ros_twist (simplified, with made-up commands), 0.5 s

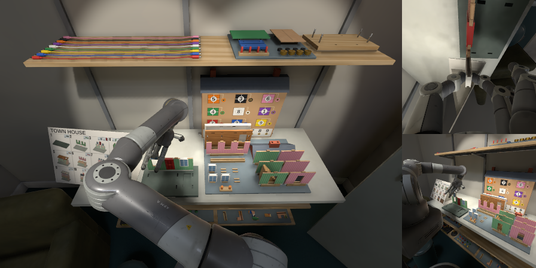R 663 177 175, 7 46 -89, -96 26 6, 6, tips 0 -18 175, 30 94 176, 0 12 177, -30 100 174. Base. Camera 18 133 890, 68 -21 -70, -30 -96 0

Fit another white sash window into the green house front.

twist: {linear: {x: 0.003, y: 0.008, z: -0.014}, angular: {x: -0.12, y: 0.02, z: 0.00}}
gripper: {position: 0.000}
thumb: {thumb_x: 0.000, thumb_y: 0.000, thumb_z: 0.000}
index: {index_x: 0.000, index_y: 0.000, index_z: 0.000}
middle: {middle_x: 0.000, middle_y: 0.000, middle_z: 0.000}
ring: {ring_x: 0.000, ring_y: 0.000, ring_z: 0.000}
cmd_vel: {linear: {x: 0.000, y: 0.000}, angular: {z: 0.000}}
